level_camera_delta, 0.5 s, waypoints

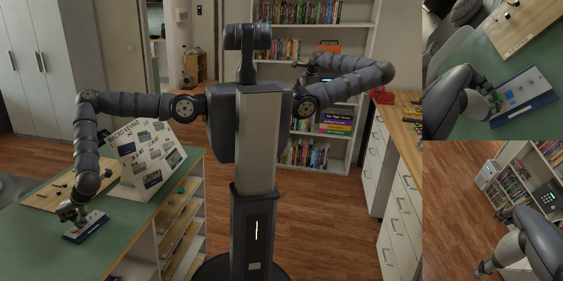R 460 426 1522, 0 100 0, -14 0 99, 96, tips 15 -12 123, 21 106 124, 4 106 125, -13 107 122, -28 104 102. L -466 668 814, 0 100 1, 92 0 -39, 4, tips 16 -34 124, 16 -59 125, 7 -45 63, -10 -42 56, -22 -42 51. Base. Camera 714, -1 41 91, 100 2 0

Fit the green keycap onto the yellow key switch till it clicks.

R498499499500500500500 L499498500500500499501t500502500i500498500m500501500r500500500l500500500 B500500500
